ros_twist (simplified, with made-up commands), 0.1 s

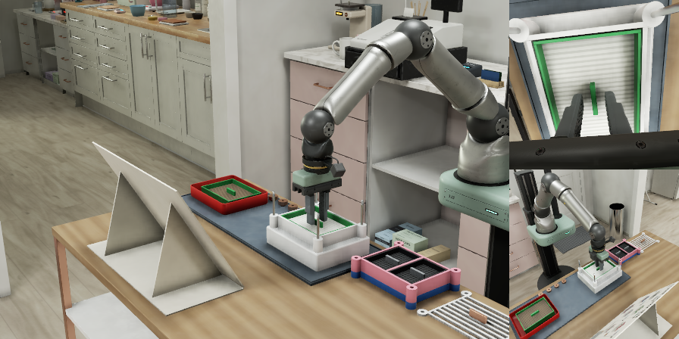R 650 12 90, 0 0 -100, 100 -2 0, 26. Base. Camera 1654 1273 771, -52 -79 -33, -83 56 -2

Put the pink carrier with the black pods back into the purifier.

twist: {linear: {x: -0.021, y: 0.068, z: 0.202}, angular: {x: 0.00, y: 0.01, z: -0.97}}
gripper: {position: 0.026}
cmd_vel: {linear: {x: 0.000, y: 0.000}, angular: {z: 0.00}}
